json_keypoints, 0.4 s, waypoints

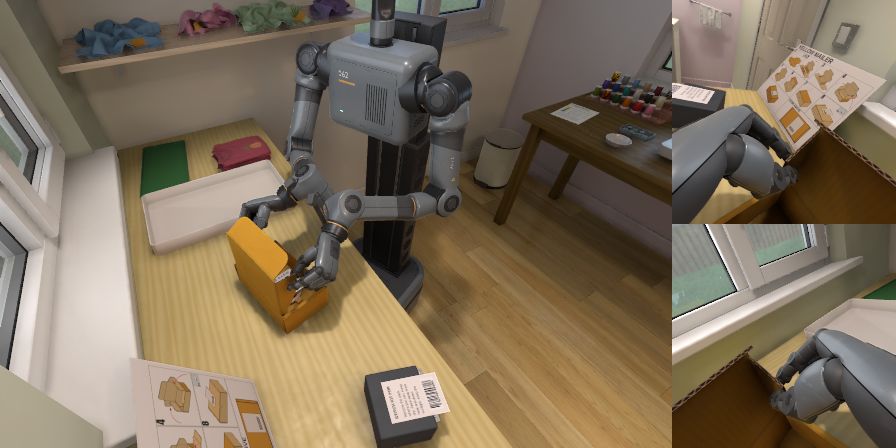R 587 -27 151, 79 21 -57, 26 -96 1, 0, tips 18 36 123, 24 55 125, 6 45 63, -14 43 56. L 615 174 150, 71 -42 -57, -51 -86 -1, 0, tips 18 -37 123, 24 -56 126, 6 -45 63, -14 -43 56. Base. Camera 914 560 783, -55 -47 -69, -64 77 -2
{"right": {"points": [491.5, -52.5, 219.4, 584.1, -17.6, 150.8, 589.4, -36.9, 151.0], "thumb": [18.2, 36.3, 123.4], "index": [24.2, 55.2, 125.4], "middle": [5.6, 45.0, 63.0], "ring": [-13.5, 42.5, 56.4]}, "left": {"points": [529.9, 223.3, 218.9, 609.4, 164.9, 149.9, 619.7, 182.1, 150.1], "thumb": [18.5, -36.7, 123.4], "index": [24.3, -55.9, 125.5], "middle": [5.6, -44.8, 63.4], "ring": [-13.5, -42.6, 56.4]}, "base": [0.0, 0.0, 0.000]}

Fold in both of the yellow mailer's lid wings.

{"right": {"points": [470.4, -42.4, 206.5, 562.0, -5.9, 137.4, 567.6, -25.1, 137.5], "thumb": [17.6, 46.3, 119.7], "index": [22.9, 42.1, 120.5], "middle": [5.6, 45.0, 62.9], "ring": [-13.4, 42.6, 56.3]}, "left": {"points": [508.0, 226.7, 201.3, 586.1, 166.6, 132.1, 596.8, 183.8, 132.3], "thumb": [17.7, -46.9, 120.0], "index": [22.9, -42.0, 120.7], "ring": [-13.4, -42.6, 56.3]}, "base": [0.0, 0.0, -0.001]}
